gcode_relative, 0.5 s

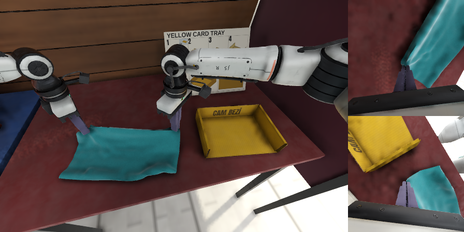R 470 -6 69, -1 0 -100, -84 54 1, 2. L 456 329 69, -1 0 -100, -79 -62 1, 2. Base. Head 0 49. Camera 148 0 496, 66 0 -75, 0 -100 0

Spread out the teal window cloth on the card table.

T1 G91 G1 X69.5 Y-0.1 Z-34.5 A0.0 B0.0 C0.0 S0.0
T2 G91 G1 X69.9 Y0.5 Z-35.4 A0.0 B0.0 C0.0 S0.0
